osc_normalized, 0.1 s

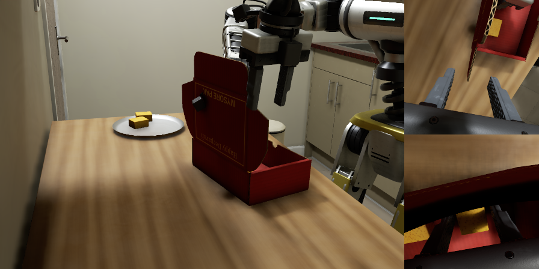R 522 -48 28, 14 0 -99, 2 -100 0, 54. L 568 153 225, 0 -17 -99, -100 -1 0, 50. Base. Camera 1010 728 405, -46 -83 -32, -88 48 1

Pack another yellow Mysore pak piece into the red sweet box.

[0.000, -0.001, 0.071, 0.000, 0.000, 0.000, 0.02, 0.000, 0.000, 0.000, 0.000, 0.000, 0.000, 0.10, 0.000, 0.000, 0.000]
